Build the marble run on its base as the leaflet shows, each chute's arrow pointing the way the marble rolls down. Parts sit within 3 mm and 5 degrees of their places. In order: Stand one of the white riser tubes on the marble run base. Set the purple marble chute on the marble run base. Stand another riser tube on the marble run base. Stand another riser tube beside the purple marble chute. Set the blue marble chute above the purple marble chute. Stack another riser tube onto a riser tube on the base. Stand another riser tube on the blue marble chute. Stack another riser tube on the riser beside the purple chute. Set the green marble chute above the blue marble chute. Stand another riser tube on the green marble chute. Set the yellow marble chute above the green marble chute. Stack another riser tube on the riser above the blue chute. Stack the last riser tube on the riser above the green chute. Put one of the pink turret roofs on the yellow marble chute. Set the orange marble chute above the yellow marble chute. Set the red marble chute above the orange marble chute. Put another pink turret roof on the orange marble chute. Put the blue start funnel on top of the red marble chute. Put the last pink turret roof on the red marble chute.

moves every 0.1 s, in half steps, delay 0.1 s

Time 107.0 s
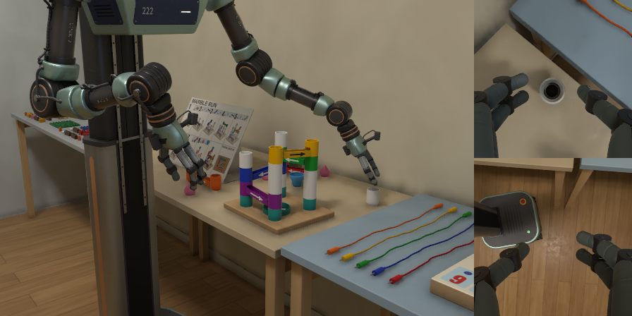C515 R467581515525594524571499430055t500463646i512535647m488536646e387539545 L606616625549587488476500403058t500538645i512463646m488463646e510531658

L496532499t500495500i500505500m500505500
L497550497t500495500m500505500
L498554499t500495500i500505500m500505500
L498546499t500495500i500505500m500505500
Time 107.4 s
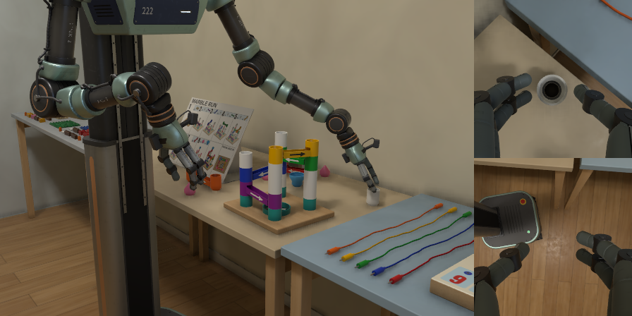C515 R467581515525594524571499430055t500463646i512535647m488536646e387539545 L605625625548587488476500403048t500533645i512468646m488468647e513531651

L499530502t500495500i500505500m500505500
L499512502t500495500i500505500m500505500
Lt500495500i500505500m500505500
Lt500495500i500505500m500505500
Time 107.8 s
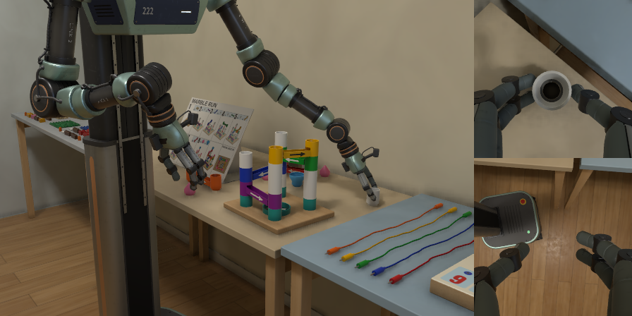C515 R467581515525594524571499430055t500463646i512535647m488536646e387539545 L606630625549587488476500403036t500527645i512474646m488473647e515531647

L497498500t500500501i500505500m500501500
L497498500t500498500i500501500m500502500
Lt500493498i500504499m500505499
L497496500t500490496i500505498m500507498
L497490500t500492497i500504498m500505498
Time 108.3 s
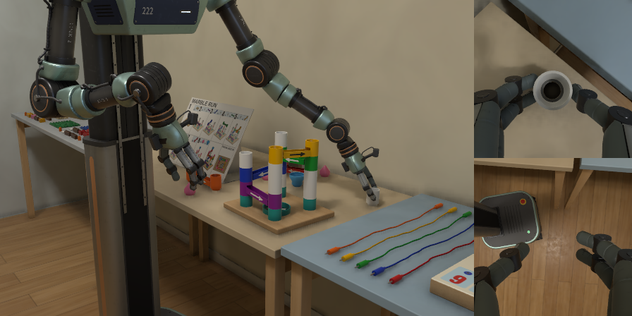C515 R467581515525594524571499430055t500463646i512535647m488536646e387539545 L605629625549587488476500403033t500525645i512476647m488475647e515531647

L498478499499500502500t500492497i500505498m500506498
L498458490496498502500t500492498i500506499
L497442479492494506500
L489432454487488515500
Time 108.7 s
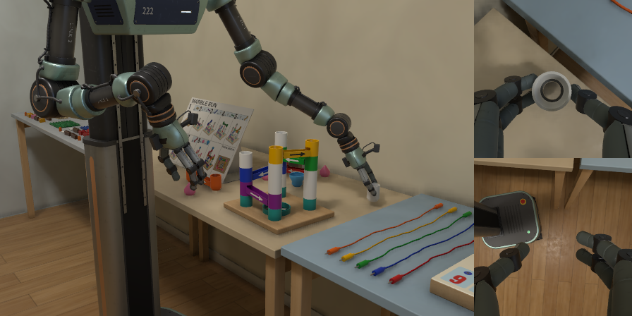C515 R467581515525594524571499430055t500463646i512535647m488536646e387539545 L605623623547587487478497403033t500525645i512475646m488474646e512531652

L480424431481484523500
L463420414480488527500m500507498
L446418412483496530500t500491497i500507498m500508498
L427418420487512531500t500489497i500508498m500509498
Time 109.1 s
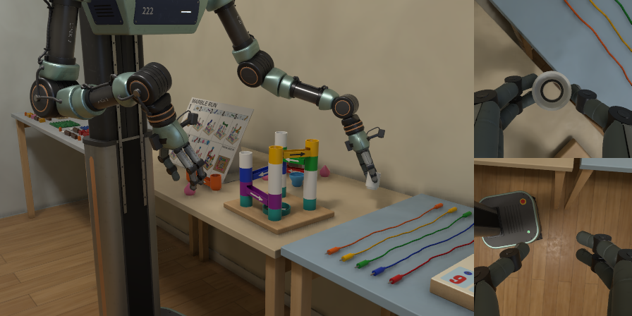C515 R467581514525594524571499430055t500463646i512535647m488536646e387539545 L598607607532592479487482402033t500525645i512476646m488475646e511532654

L415420431492528528500i500509498
L403424444499548520500m500510498
L397424452502562513500t500489497
L396422459503576503500
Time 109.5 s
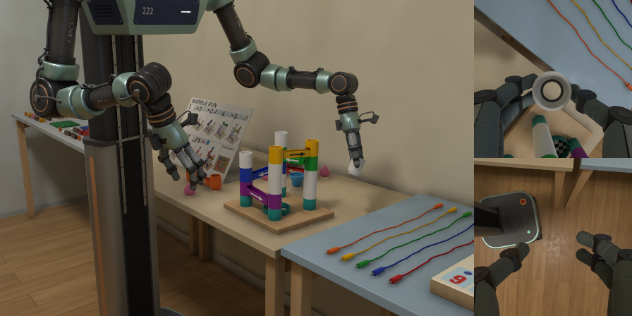C515 R467581515525594524571499430055t500463646i512535647m488536646e387539545 L579591595511595472463477410032t500525645i512476646m488475646e507533657

L400418463502586494500
L404412468503594484500
L405408472500600479500
L402424480495600478500
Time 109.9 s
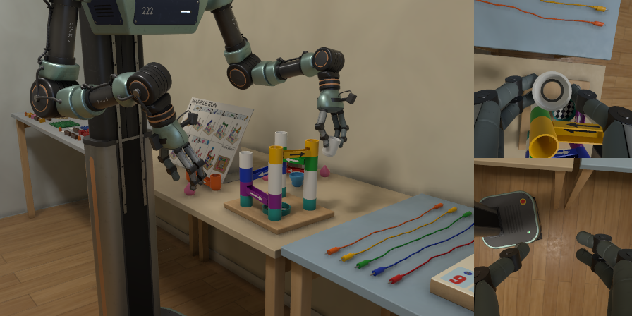C515 R467581514525594524571499430055t500463646i512535647m488536646e387539545 L559574588501595470415486450032t500525645i512476646m488475647e501534659

L394440486490602481500
L390464494485596487500
L386480498482594493500
L385494503479590498500
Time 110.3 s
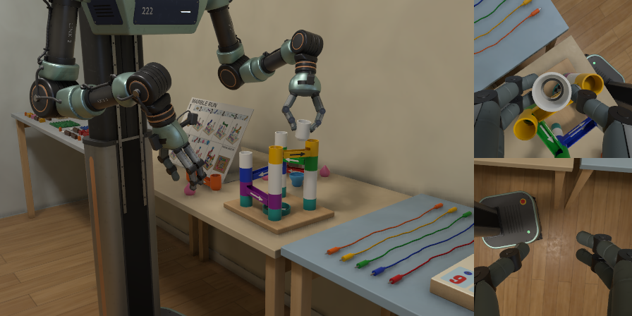C515 R467581515525594524571499430055t500463646i512535647m488536646e387539545 L536565586489593464401495516032t500525645i512476646m488475647e493535664

L393500506476580501500
L415502507479560503500
L445500506485540503500
L472500502490522502500
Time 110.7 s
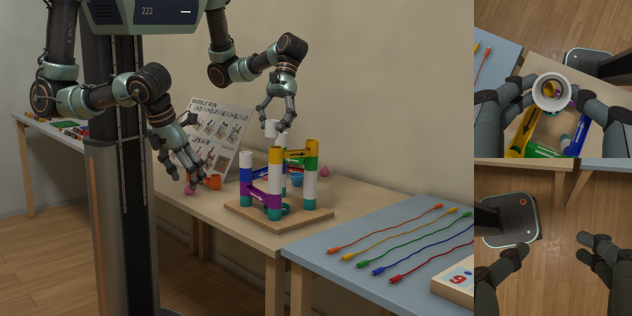C515 R467581515525594524571499430055t500463646i512535647m488536646e387539545 L518565587471587460419500558032t500525645i512476646m488475647e485534669

L490500502
hold
hold
B500500501
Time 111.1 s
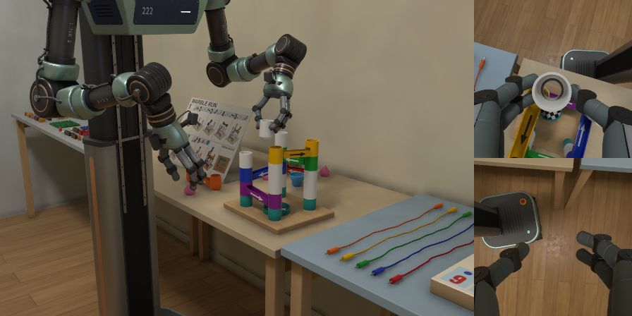C515 R467581514525594524571499430055t500463646i512535647m488536646e387539545 L517565587469586460421500561032t500525645i512476646m488475647e485534670

B496502510
B489504527
B482507545
B477509559
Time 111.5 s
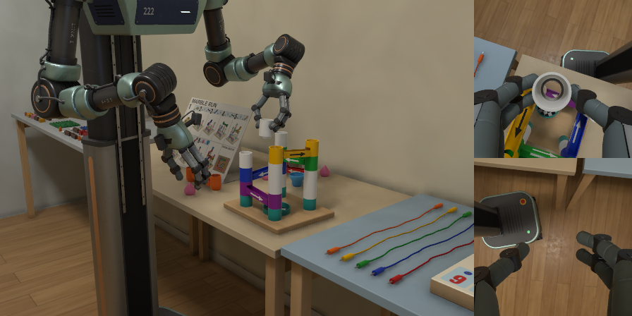C515 R471581520523594526576499435055t500463646i512535647m488536646e389539545 L516565596472587458417500555032t500525645i512476646m488475647e478533677

B475510564
B475510563
B479508554
B485506538
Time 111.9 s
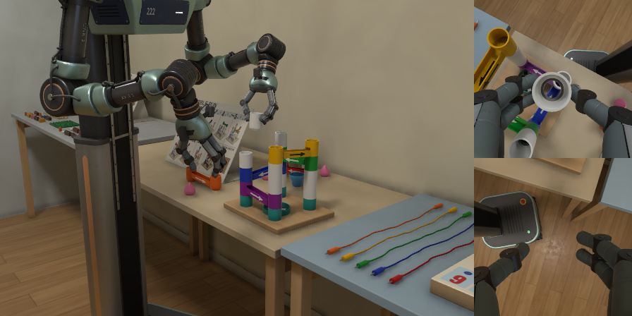C515 R477580540519594529586498449055t500463646i512535647m488536646e393539549 L509565622480586453408501540032t500525645i512476646m488475647e458533694

B493502519
hold
hold
hold
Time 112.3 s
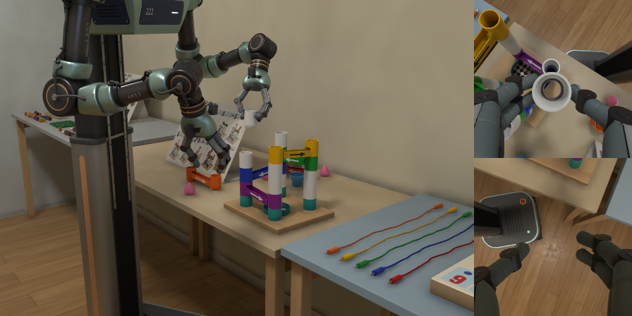C515 R478581542518594530588499452055t500463646i512535647m488536646e394539549 L507565626482586453407500537032t500525645i512476646m488475647e454534696

hold
hold
hold
hold
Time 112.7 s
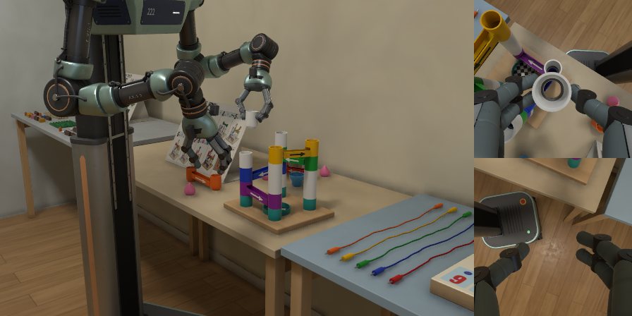C515 R479581542518594530588499452055t500463646i512535647m488536646e394539549 L507565626482586453407500537032t500525645i512476646m488475647e454534696

hold
hold
L497504492
L492512484502500499500
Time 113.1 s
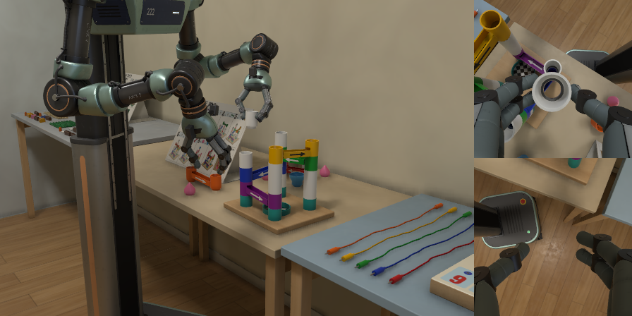C515 R479581542518594530588499452055t500463646i512535647m488536646e394539549 L508566625482586453407500537032t500525645i512476646m488475647e454534695

L484522470503500498500
L479530458506500494500
L480534453506500494500
L483534456505500497500
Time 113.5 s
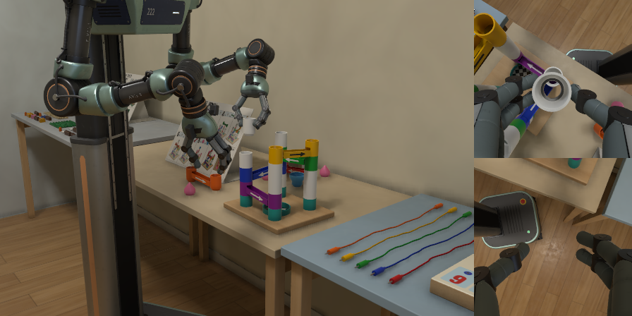C515 R479581542518594530588499452055t500463646i512535647m488536646e394539549 L505572618484588456407502537032t500525645i512476646m488475647e444539676

L488540472503500498500
L492548488
L496542498
L498530501
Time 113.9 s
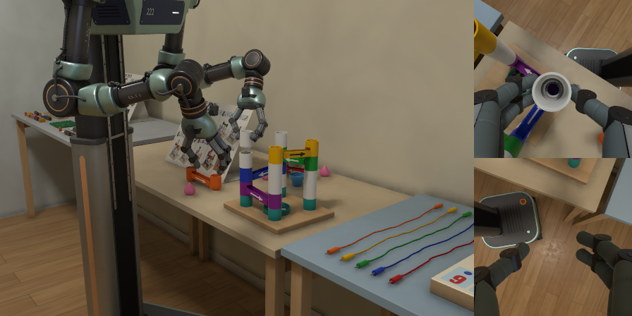C515 R479581542518594530588499452055t500463646i512535647m488536646e394539549 L503581613485589457407502537032t500525645i512476646m488475647e438539667

L498520501
L498514501
L498508501
hold
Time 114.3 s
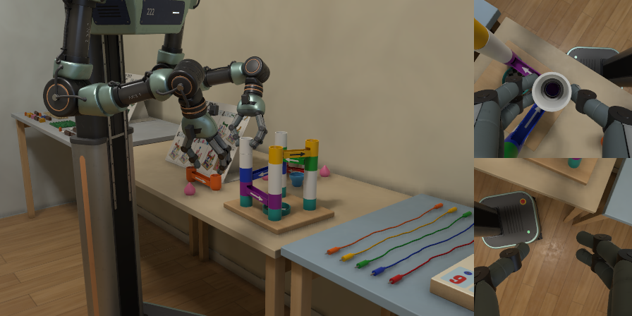C515 R479581542518594530588499452055t500463646i512535647m488536646e394539549 L503584613485589457407502537032t500525645i512476646m488475647e438539667

hold
Lt500494499i500505499m500505499
L500498500t500501500i500501500m500501500
L500496500t500501500i500498500m500498500
L498494501t500502500i500497500m500497500
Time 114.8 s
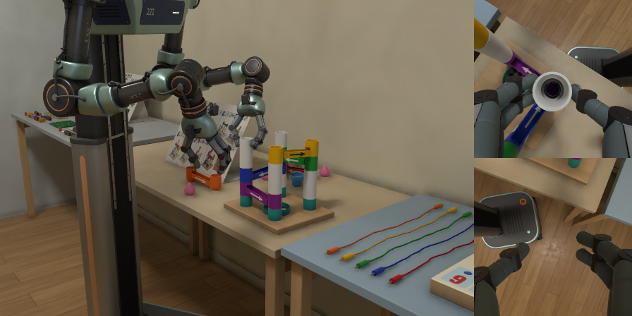C515 R479581542518594530588499452055t500463646i512535647m488536646e394539549 L503584613485589457407502537035t500527645i512476647m488474647e438539667

L498484501t500503500i500496500m500496500
L498468501t500508500i500492500m500492500
L498440501t500510500i500490500m500491500
L497418499
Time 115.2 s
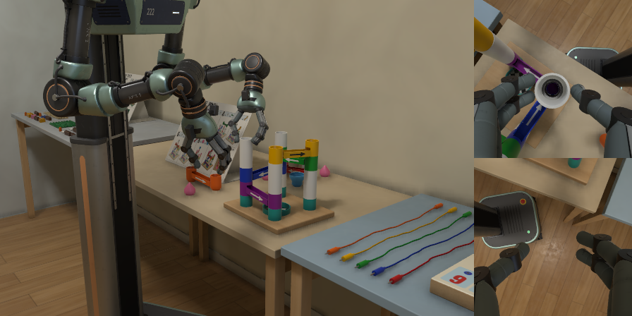C515 R479581542518594530588499452055t500463646i512535647m488536646e394539549 L503577614485589457407502537048t500533645i512468647m488467647e439539667

L500414500
L503420505502500499500t500502500
L513448513502500496500
L523480523500498493500i500499500
